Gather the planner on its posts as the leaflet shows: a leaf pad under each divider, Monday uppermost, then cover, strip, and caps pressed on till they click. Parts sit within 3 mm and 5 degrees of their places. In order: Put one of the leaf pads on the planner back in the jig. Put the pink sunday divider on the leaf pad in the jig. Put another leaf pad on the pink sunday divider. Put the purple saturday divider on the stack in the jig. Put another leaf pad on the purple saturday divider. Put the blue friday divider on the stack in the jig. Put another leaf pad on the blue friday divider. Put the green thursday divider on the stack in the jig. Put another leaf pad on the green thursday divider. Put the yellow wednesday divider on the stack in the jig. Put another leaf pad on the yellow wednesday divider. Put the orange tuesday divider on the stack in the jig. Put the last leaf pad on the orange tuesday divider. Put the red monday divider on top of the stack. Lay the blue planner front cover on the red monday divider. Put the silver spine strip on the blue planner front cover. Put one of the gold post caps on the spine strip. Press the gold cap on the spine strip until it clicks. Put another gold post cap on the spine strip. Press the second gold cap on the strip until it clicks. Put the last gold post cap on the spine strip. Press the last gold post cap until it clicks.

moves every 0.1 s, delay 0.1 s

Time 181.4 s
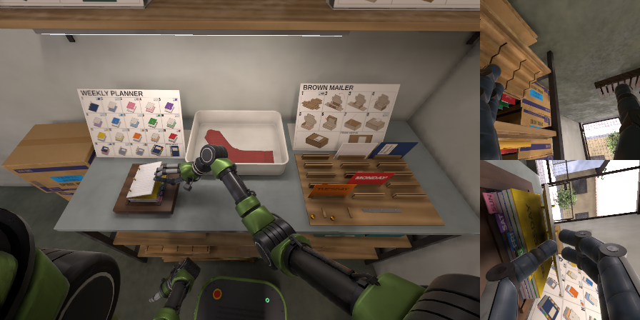C553 R425655348401507488492401506003t500488644i512508647m488508646e526641284 L412766272452587514448484416126t500575645i512426647m488426647e444655223 E506553

R539490501483521516500t500494501
R542492502482523517500m500506501
R544492503482523518500
R546493503482523518500t500499500
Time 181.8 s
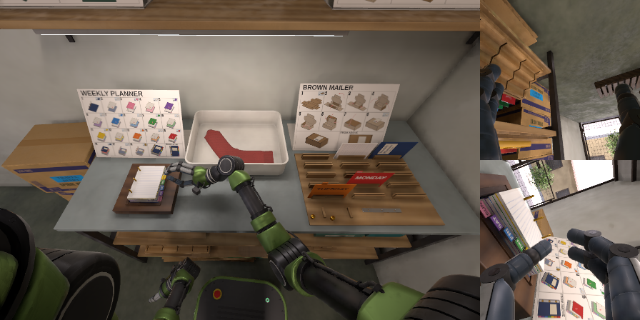C553 R436651349401491511511403524018t500481645i512517647m488517646e536650272 L412766272452587514448484416126t500575645i512426647m488426647e444655223 E506553

R547493504482523518500m500501500
R547493504482523517500
R546493503482524517500
R545493502482524516500
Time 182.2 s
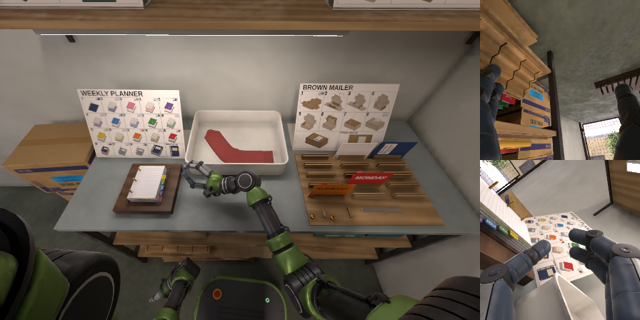C553 R452649351411477540538415536020t500481645i512518647m488518647e546656258 L411766272452587514448484416126t500575645i512426647m488426647e444655223 E506553

R545493502482524516500
R545493502482523516500
R545493502482524516500
R545493501482524516500
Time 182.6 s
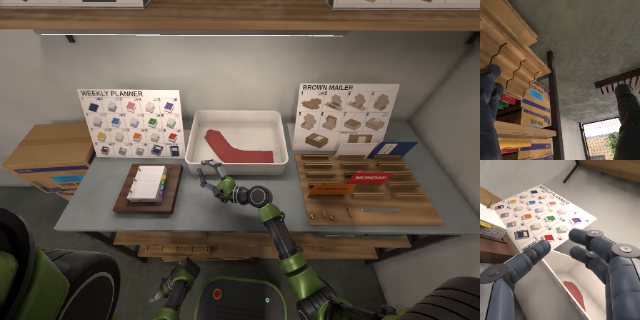C553 R467646353431475567563432539021t500480645i512518647m488518647e552658244 L411766272452587514448484416126t500575645i512426647m488426647e444655223 E506553

R545493501482524516500
R545493501482524516500
R545494502481524515500
R544494502481524515500
